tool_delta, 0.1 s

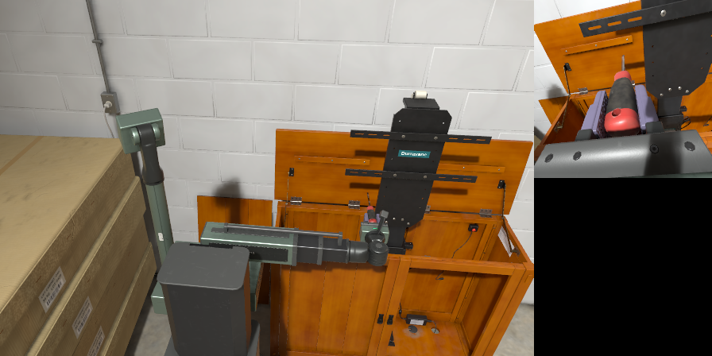R 394 970 1180, 11 0 99, 99 -1 -11, 33. Base. Camera 2097, 0 55 83, 100 0 0

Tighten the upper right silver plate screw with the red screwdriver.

R478500500500500500490
